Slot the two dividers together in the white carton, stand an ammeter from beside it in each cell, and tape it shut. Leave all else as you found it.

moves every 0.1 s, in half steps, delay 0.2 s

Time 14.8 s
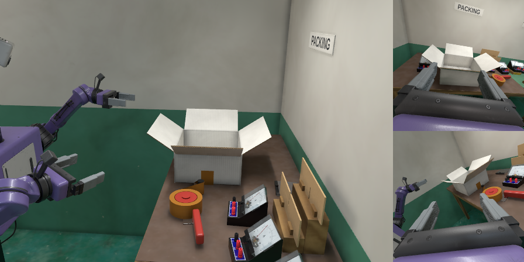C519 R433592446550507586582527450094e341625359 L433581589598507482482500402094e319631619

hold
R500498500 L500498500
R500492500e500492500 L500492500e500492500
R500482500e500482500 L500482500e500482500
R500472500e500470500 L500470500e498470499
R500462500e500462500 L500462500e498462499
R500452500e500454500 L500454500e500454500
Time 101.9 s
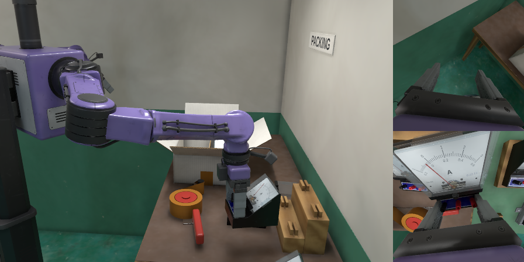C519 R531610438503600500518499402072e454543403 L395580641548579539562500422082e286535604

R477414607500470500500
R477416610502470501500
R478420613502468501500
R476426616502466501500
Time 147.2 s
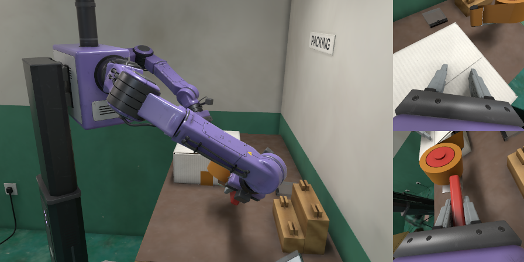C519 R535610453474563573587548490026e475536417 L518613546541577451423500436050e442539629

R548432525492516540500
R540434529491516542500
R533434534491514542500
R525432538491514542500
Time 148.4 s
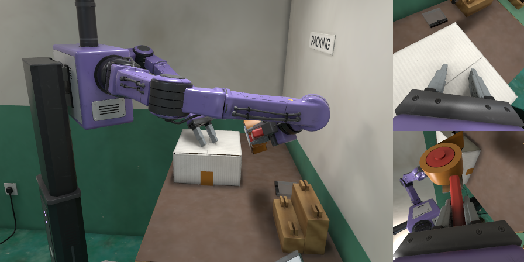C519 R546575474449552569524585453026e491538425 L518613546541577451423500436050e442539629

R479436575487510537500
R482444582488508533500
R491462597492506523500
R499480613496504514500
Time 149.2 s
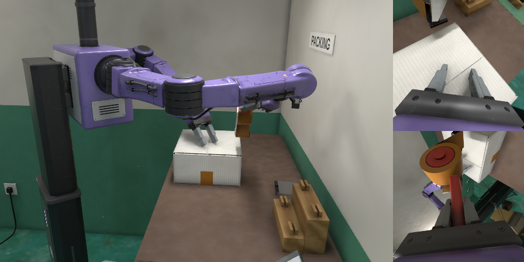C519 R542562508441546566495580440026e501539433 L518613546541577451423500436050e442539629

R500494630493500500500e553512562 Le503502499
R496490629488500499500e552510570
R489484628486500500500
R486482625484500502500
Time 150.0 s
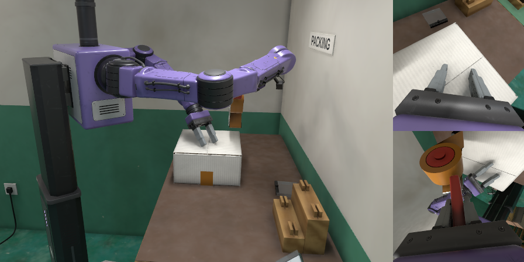C519 R539558554440557556494567426026e519540460 L518613546541576451423500436050e442538629

R481484622480500501500
R477490617478500500500
R469502607476502501500
R462514600473502501500
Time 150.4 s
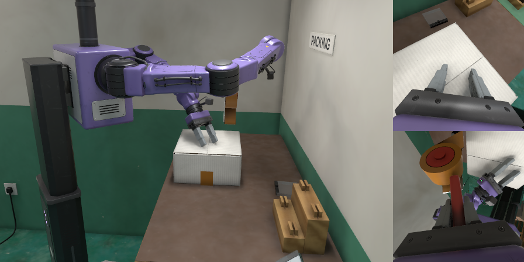C519 R535555575438563547493555417026e524535481 L518613546541576451423500436050e442538629

R458520595470502502500
R458520592467500502500
R456522591467500502500
R456522588469500503500
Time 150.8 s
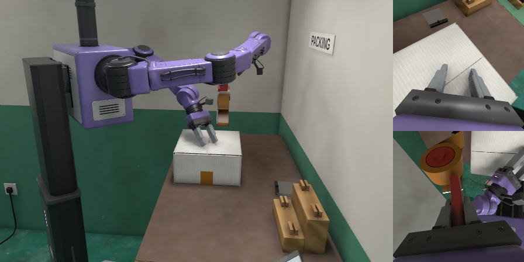C519 R528558593438571533492537407026e522531502 L518613546541576451423500436050e442539629

R460528574473500501500
R469536557474500502500
R479546534478502500500
R489552517483502501500
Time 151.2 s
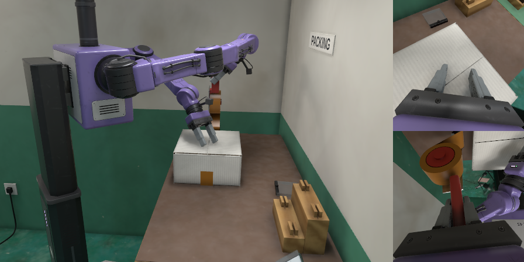C519 R520563607436575518492517402026e512529525 L518613546541576450423500436050e442539629

R496538507490500501500
hold
R502502501500500500500
hold
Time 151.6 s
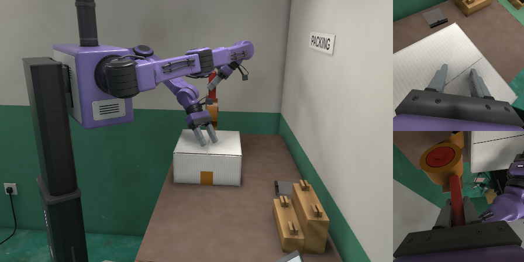C519 R518570609436576512492509401026e507532532 L518613546541576450423500436050e442538629

hold
R503500488497500501500
R502504475494500501500
R502506468492500502500
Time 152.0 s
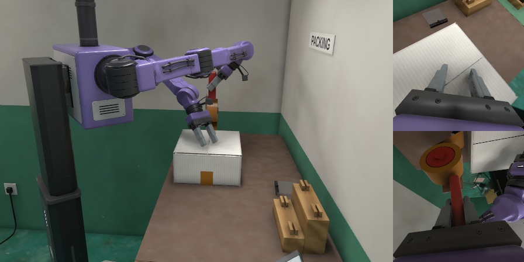C519 R518571609436576512491508401026e507532532 L518613546541576450423500436050e442539629

R501502467493500500500
R501484477
R499468483493500500500
R499454487
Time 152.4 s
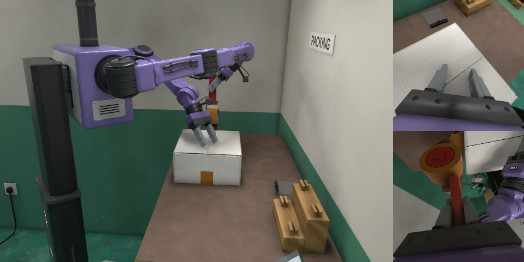C519 R518571604436576511492507401026e513532525 L518613546541576450423500436050e442539629

R498452489492500502500
R498454482497500501500
R497458472502500501500
R496470459507500500500
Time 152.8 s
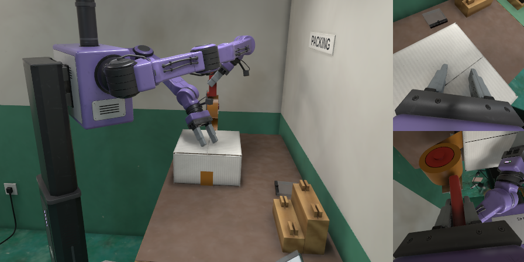C519 R518563603436576512492508401026e513528524 L518613546541576450423500436050e442539629

R496480452510500499500
R496490449516500498500
R496494449517500499500
R494496443514500500500
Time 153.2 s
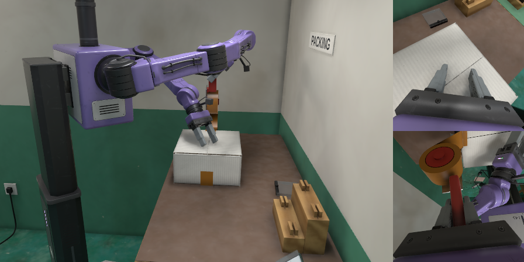C519 R518558596437575519491517402026e519527510 L518613546541576450423500436050e442539629

R493500438512498501500
R494504436510498499500e514524421
R494508436510498499500 L497504501
R496508437513500499500 L480492508500494500500
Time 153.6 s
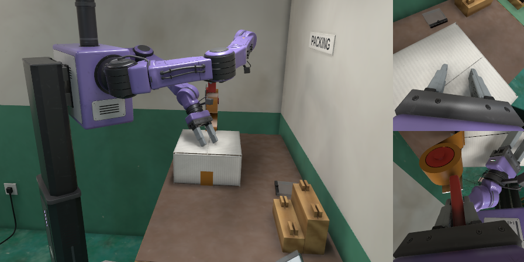C519 R516558586437573526492527404026e523531494 L518613546541576451423500436050e442539629

R495508439510500499500 L460482517500490500500
R494508443508500498500 L438482528500484500500
R493508450506500499500 L423494535500482500500
R493508452506500499500 L420506538500482500500
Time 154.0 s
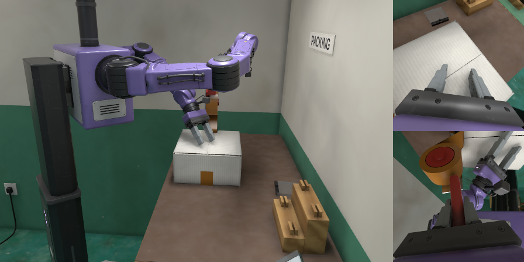C519 R516558575438571533492535407026e524535479 L513611549544576453427500432050e439534633

R495508453506500499500 L428510536500482500500
R498510453507498500500 L446516527500486500500
R497510447507498500500 L466518516
R496512435508500498500 L484514506501496503500
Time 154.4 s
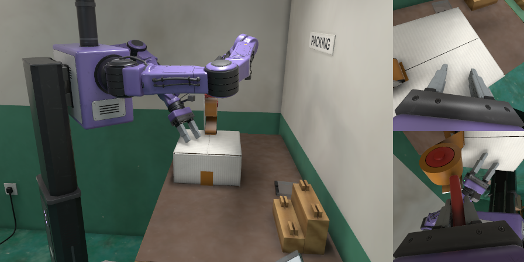C519 R515559567438570537492541409026e522537468 L500613555549576458435500424050e431535641

R496516423510500499500 L493508503501498503500
R494518415513500499500
R492518411511500498500
R491518412510500499500
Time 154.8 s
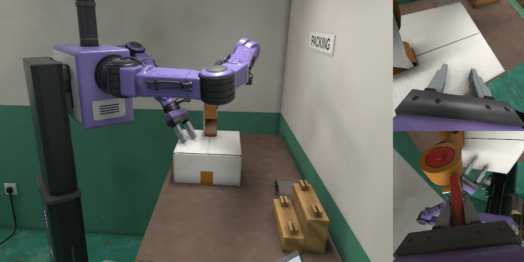C519 R514561554439566544492550414026e517539454 L498613556550576459436500423050e429536643

R491518412508498498500
R491520412508498498500
R492520411508498498500
R492520411509500501500
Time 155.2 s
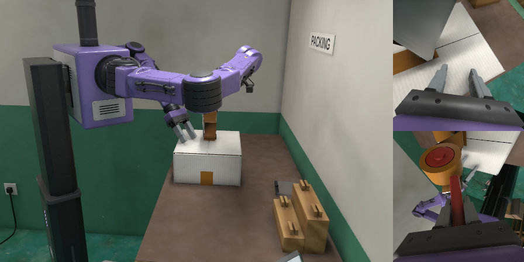C519 R513563538440562550493559419026e506539438 L498613556550576458436500423050e429536643

R492520411507500500500
R493520409508500498500
R492520408508500498500
R493522406508500498500
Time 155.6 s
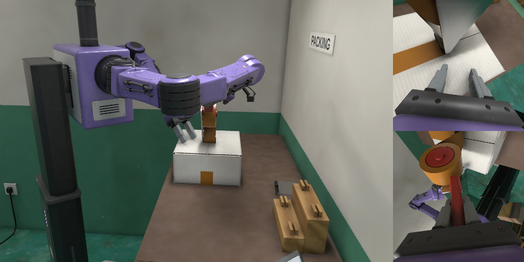C519 R511566522440557556493566426026e492538426 L498613556550576459436500423050e429536643

R492522408507498500500
R493522406507498500500e432482472
R493522406507500500500e435482476
R493522406508500498500
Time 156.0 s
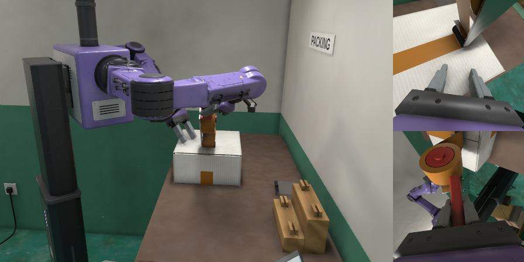C519 R510569506440552561494573432026e479537418 L498613556550576459436500423050e429536643

R492522411507500500500 L497508501
R494516429
R496510449500500500500
R498512463498500499500
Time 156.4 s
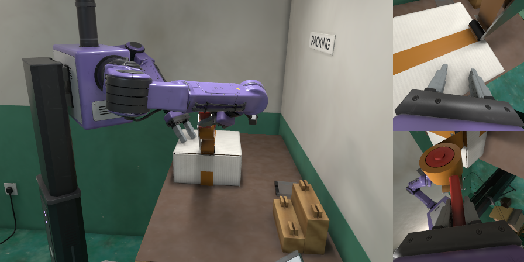C519 R508573490441546566494579439026e468534415 L498613556550576459436500423050e429536643

R499518468500500500500
R499522483504500501500
R501524496510500499500
R499524504511500498500
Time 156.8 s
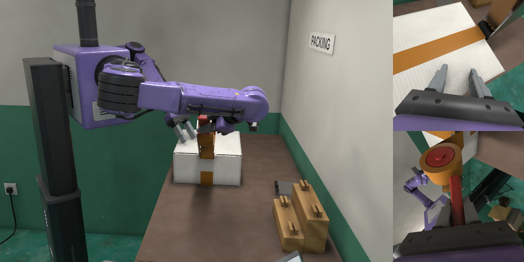C519 R508576484441547565494578438026e466533415 L498613556550576459436500423050e429536643

R500524507511500498500
R500528507510500499500
R500534507
R498538506e517502504
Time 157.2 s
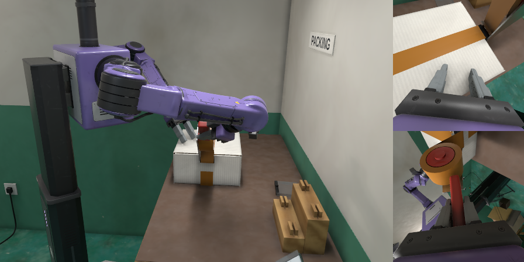C519 R508581484441546566494580440026e467534415 L498613556550576459436500423050e429536643

R499534509506500499500e512500503
R500506529493500500500e517500504
R503474550478500500500e518502505
R506452567467500502500
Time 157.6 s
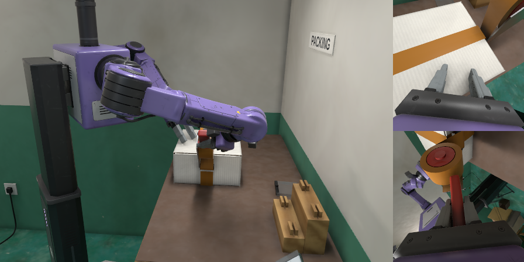C519 R508587485441547565494578438026e469534415 L498613556550576459436500423050e429536643

R505452568469500503500
R506464549482500502500
hold
R499492512507502500500
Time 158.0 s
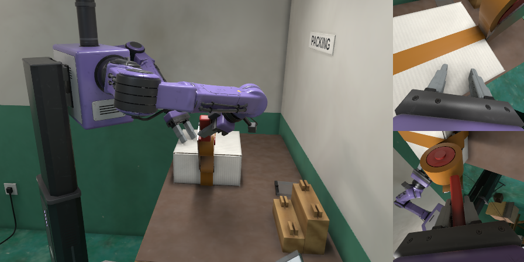C519 R509580496439561552493561421026e476535418 L498613556550576459436500423050e429536643

hold
hold
R501496506
R500496500 L497502501
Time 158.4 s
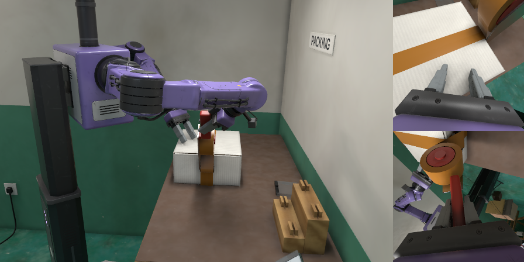C519 R509579496440561551493560420026e477535418 L498613556550576459436500423050e429536643

R498494477513500499500 L498468503
R496490452516500498500 L497432515501498503540
R493484431516500498500 L491422549502486504540
R492474430511500498500 L481440586504474508540
R494440451509498497500e464484493 L475462613505468511511
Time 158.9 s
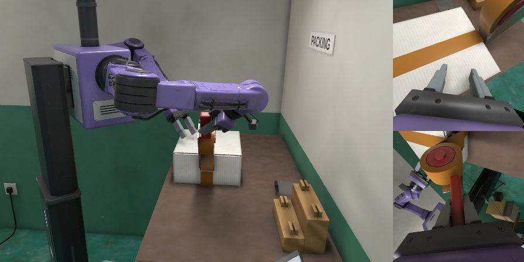C519 R509578490440558555493565424026e471534416 L497605559550577460438499421083e426528644

R498408474509498494500e472486496 L473470626504464512500
R500418486513494484500 L473474631503462509500
R498452482519490474500 L470474631503462509500
R497492476526486469500 L468474628503462507500
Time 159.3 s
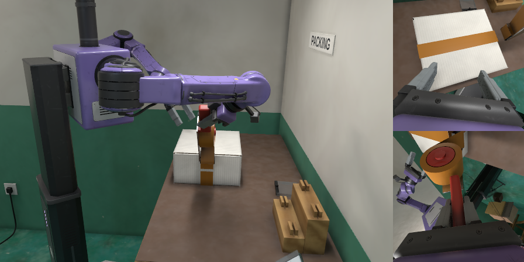C519 R508566483441558557497569428026e465532415 L493598580552581473457498410094e411522652

R497514472526484465500 L466472626504460505500
R499526473526484465500 L466472626504460505500
R499532473524484463500 L465472628503460502500
R498536474523482462500 L464474630503460502500
